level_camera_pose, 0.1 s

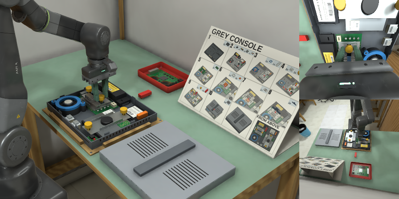R -171 680 1155, 0 100 0, -73 0 -69, 28. Base. Camera 734, 0 52 86, 100 0 0
R457670539500600500427500431028 B500500500

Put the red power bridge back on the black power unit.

hold
